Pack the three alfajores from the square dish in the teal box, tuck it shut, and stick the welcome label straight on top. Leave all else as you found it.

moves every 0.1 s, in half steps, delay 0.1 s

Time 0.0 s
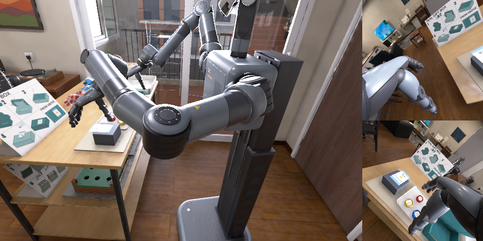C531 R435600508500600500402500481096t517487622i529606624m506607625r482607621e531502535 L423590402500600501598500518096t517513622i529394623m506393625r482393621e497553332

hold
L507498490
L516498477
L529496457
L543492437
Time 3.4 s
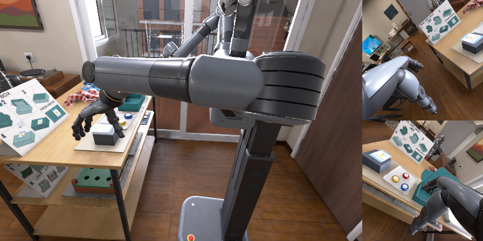C531 R465600545500600500401500512096t517487622i529606623m506607625r482607621e564502541 L442582375499600501599501487096t517513622i529394623m506393625r482393621e536521316

R502500501 B499500420
R502500501 B498500418
B498500418
B499500419
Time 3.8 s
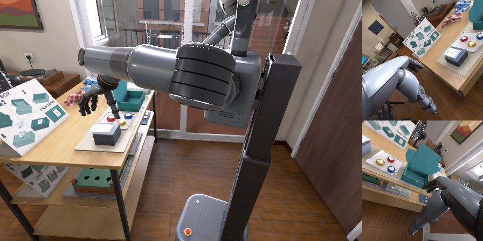C531 R495601566500600500406500535096t517487622i529606623m506607625r482607621e591502539 L433582407500600501593501464096t517513622i529394623m506393625r482393621e509521327

B499500421
B499500423
B499500427
B499500432
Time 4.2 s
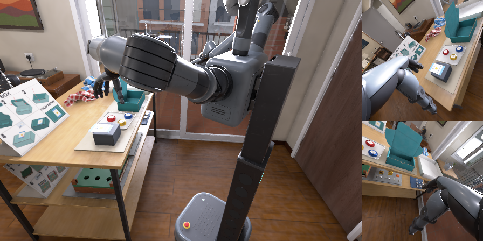C531 R534600581500600500419500559096t517487622i529606623m506607625r482607621e621502528 L431582444500600501580501440096t517513622i529394623m506393625r482393621e481521349

L501500498 B499500438
B499500444
R498498499 B499500452
B499500460
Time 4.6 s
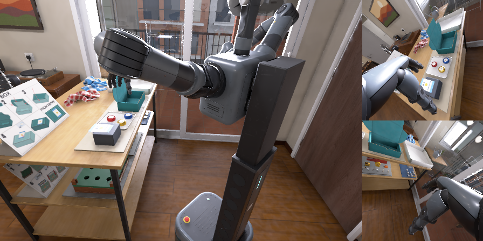C531 R559600585500600500430500571096t517487622i529606623m506607625r482607621e634502520 L435582466500600501569501428096t517513622i529394623m506393625r482393621e471521362

L499500497 B499500468
R498500499 B500500477
R498500499 L499500497 B500500486
R496500499
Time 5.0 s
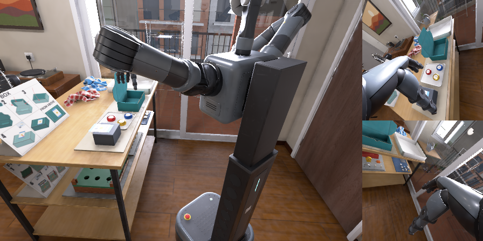C531 R575600585500600500438500578096t517487622i529606623m506607625r482607621e643502513 L440582479500600501562501421096t517513622i529394623m506393625r482393621e464521372

R497500501 B507500506
L498500499 B519500519
B532501533
R489504509 L488506507 B543502545
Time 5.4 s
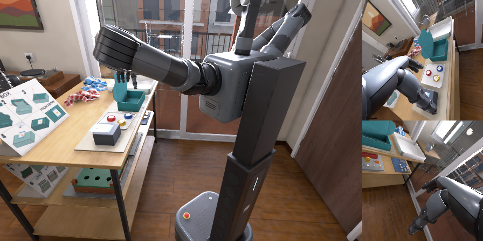C531 R569600588500600501436499577096t517487622i529606623m506607625r482607621e635502521 L436581479499600501563501423096t517513622i529394623m506393625r482393621e462521374

R487504508 B552503554
B558503558
R495500497 B562503559
L501500496500498500500 B561503559
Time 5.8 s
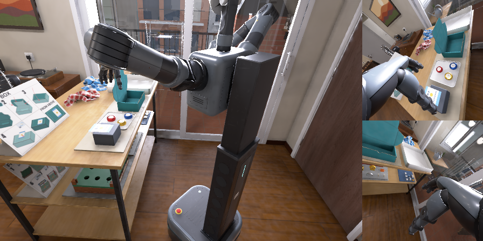C531 R526600604500600500424500565096t517487622i529606623m506607625r482607621e602503550 L413582475500600501575501434096t517513622i529394623m506393625r482393621e458521374

B558503557
B551503550
B542502540
R507496497 B531501528
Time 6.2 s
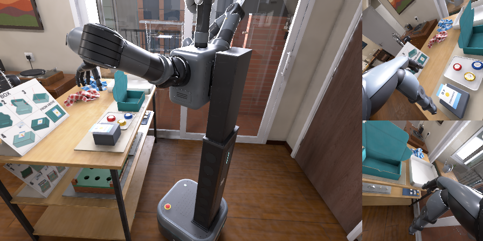C531 R481601612500600500414500552096t517487622i529606623m506607625r482607621e568503570 L392583466500600500586500448096t517513622i529394623m506393625r482393621e454521374

L508496496 B518501515
R513496499 L509496501
hold
L508496498
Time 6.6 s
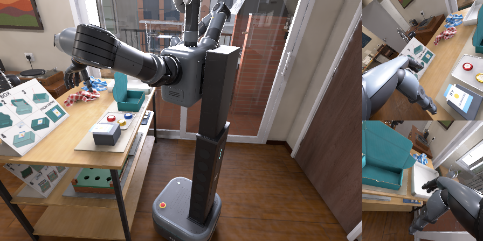C531 R470601613501600500412500548096t517487622i529606623m506607625r482607621e561502573 L386583464500600501588500452096t517513622i529394623m506393625r482393621e451521374

L501498498
hold
hold
hold
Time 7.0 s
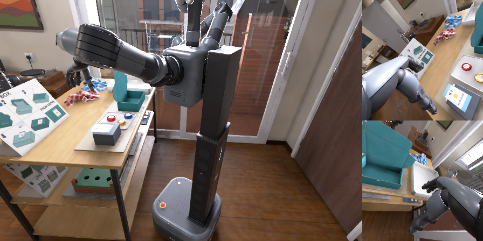C531 R471600613500600500412500548096t517487622i529606623m506607625r482607621e562502573 L387582464500600501588501452096t517513622i529394623m506393625r482393621e452521374

hold
hold
R500500500
R496502499
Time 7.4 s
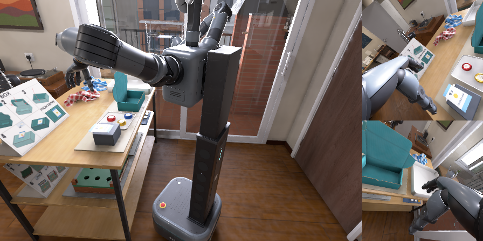C531 R471600613500600500412500548096t517487622i529606623m506607625r482607621e562502573 L387582463500600501588501452096t517513622i529394623m506393625r482393621e452521374

R492506497500498500500
R491510496500496500500e509522518
R488512497499494502500e514532526
R485514494499492502500e513538531
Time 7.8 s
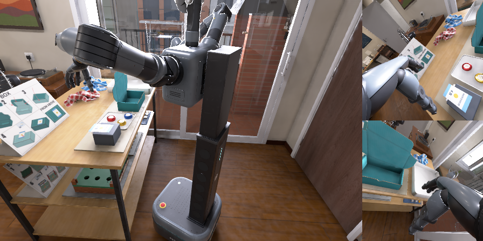C531 R469602612500600500411500546096t517487622i529606623m506607625r482607621e563507577 L387582463500600501588501452096t517513622i529394623m506393625r482393621e452521374

R480518491500492500500e511544534
R473522486500490500500e510554538
R469524481497488501500e509564540
R465526476497488501500e504570541
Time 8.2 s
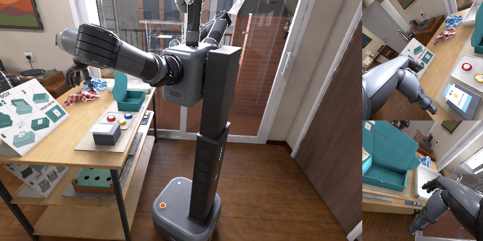C531 R465605610500600500409500541096t517487622i529606623m506607625r482607621e565515583 L387582463500600501588501452096t517513622i529394623m506393625r482393621e452521374

R460526473499486502500e498578542
R456526468499484502500e492584540
R450526459497480501500e484590538
R449528451498480499500
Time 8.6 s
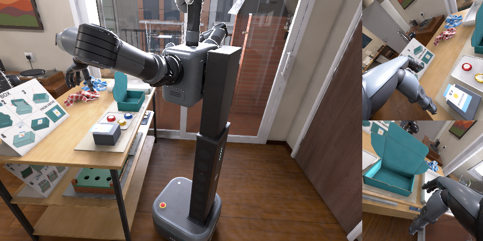C531 R455612604499600498404500529096t517487622i529606623m506607625r482607621e564537594 L387582463499600501588501452096t517513622i529394623m506393625r482393621e452521374

R443522442498478499500
R442520436498476499500
R439516430499474502500e451600515
R441512424499472502500e442602507
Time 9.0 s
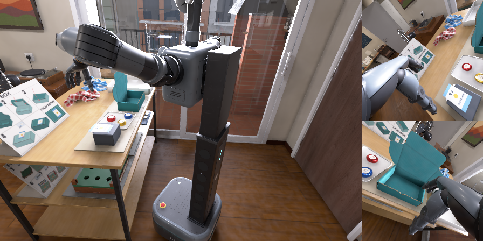C531 R443617590501600496401501512096t517487622i529606623m506607625r482607621e554558599 L387582463500600501588501452096t517513622i529394623m506393625r482393621e452521374

R442506417500472500500e437590501
R443500413500470500500e430582493
R447496411499470502500e428580485
R452492410499470502500e428574478
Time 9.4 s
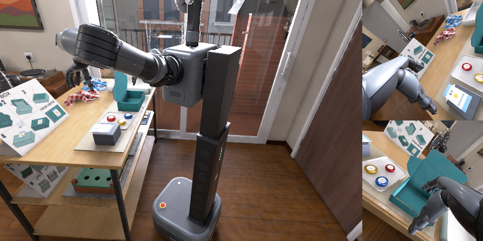C531 R432618575502600496400501493096t517487622i529606623m506607625r482607621e543573599 L387582463499600501588501452096t517513622i529394623m506393625r482393621e452521374

R458488409502470501500e427564472
R464484410502472501500e429554469
R469482414502472501500e434548465
R473482422502474501500e441542465
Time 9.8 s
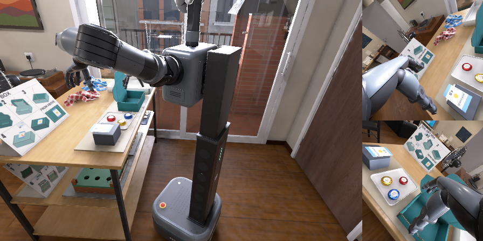C531 R421615552502600497405501468096t517487622i529606623m506607625r482607621e523590591 L387582463500600501588501452096t517513622i529394623m506393625r482393621e452521374

R479482428501476503500e446532466
R483482436501478503500e452526467
R487482445503482502500e458520469
R493486454502486501500e466516475
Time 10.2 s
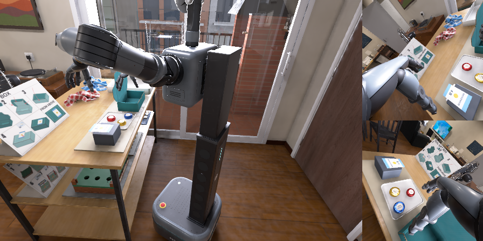C531 R417611537501600499412500452096t517487622i529606623m506607625r482607621e512596584 L387582463500600501588501452096t517513622i529394623m506393625r482393621e452521374

R495488465502488501500e475512480
R497490476502490501500e483508486
R497494486
hold
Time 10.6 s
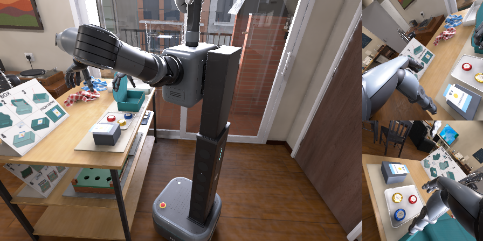C531 R416609530500600501417500445096t517487622i529606623m506607625r482607621e508597581 L387582463500600501588501452096t517513622i529394623m506393625r482393621e452521374

hold
hold
R500504500 L500504500
R500514500e503514499 L500514500e500514500
R502526501e502530501 L500526500e500528500
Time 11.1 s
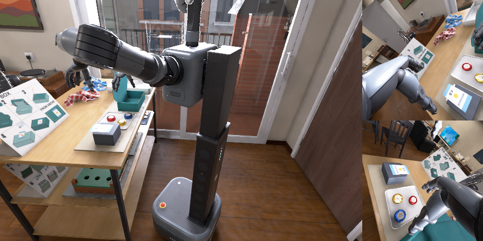C531 R415609530500600500417500445096t517487622i529606623m506607625r482607621e508599580 L387583463500600501588501452096t517513622i529394623m506393625r482393621e451522374

R500538500e500540500 L500536500e500538500
R500546500e503544499 L500546500e500542500
R500552500e506546499 L500554500e497544501
R500548500e504544501 L500548500e497542501
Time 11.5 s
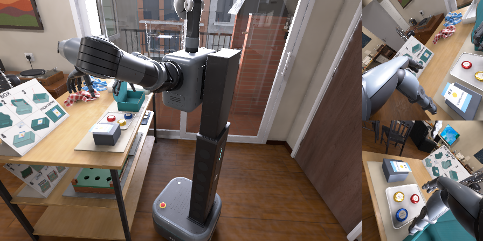C531 R416619530500600500417500445096t517487622i529606623m506607625r482607621e509608580 L387592463500600501588501452096t517513622i529394623m506393625r482393621e451531374

R500542500e502540501 L500540500e500540500
R500538500e500540500 L500538500e500540500
R500536500e500540500 L502536501e500540500
R500538500e500540500 L502538501e500540500
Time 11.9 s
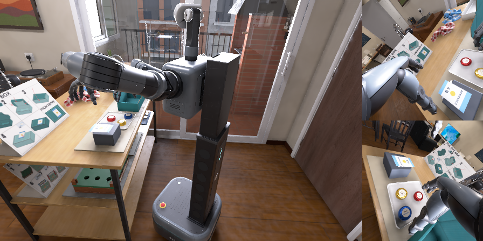C531 R416628530500600500417500445096t517487622i529606623m506607625r482607621e509617580 L387602463500600501588501452096t517513622i529394623m506393625r482393621e451540374

R500538500e502540501 L500540500e500540500
R500538500e502540501 L500540500e500540500
R500540500e502540501 L500540500e500540500
R500540500e502540501 L500538500e502540501
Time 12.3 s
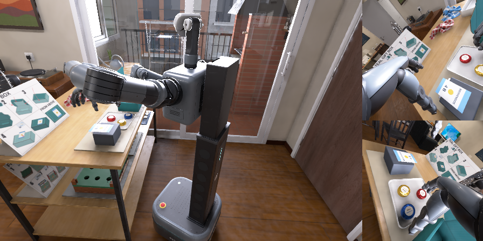C531 R415637530500600500417500445096t517487622i529606623m506607625r482607621e509626580 L387610464500600501588501452096t517513622i529394623m506393625r482393621e451549374

R500540500e502542501 L500540500e500540500
R500538500e500542500 L501540498e500540500
R500532500e499538502 L500532500e503538499
R501520498e496530502 L500520500e503532499
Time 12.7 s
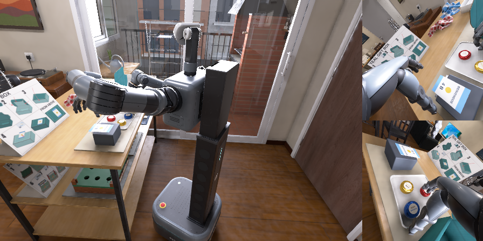C531 R415645530500600500417500445096t517487622i529606623m506607625r482607621e508634580 L387619463500600501588501452096t517513622i529394623m506393625r482393621e451557374

R502508501
hold
hold
R501502498
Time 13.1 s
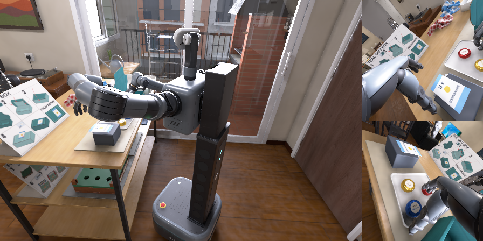C531 R416647530500600500417500445096t517487622i529606623m506607625r482607621e508636581 L387621463499600501588501452096t517513622i529394623m506393625r482393621e452559374

hold
Rt500503501i500497501m500497500r500497500
R500502500497500501500t500508502i499492501m500491500r501491500
R500506500t500511501i499489501m500488500r501488500
R502516501t500508501i499489500m500488500r501489500
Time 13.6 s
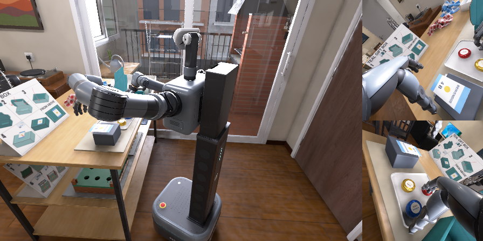C531 R416647530500600499417500445091t517493623i528600625m506601625r483600621e509636580 L387621463500600501588501452096t517513622i529394623m506393625r482393621e452559374

R501524498t500504500i500496500m500495500r500495500
R500516500t500504500i500497500m500496500r500496500
Rt500506500i500497500m500499500r500498500
Rt500518501i499490501m500495500
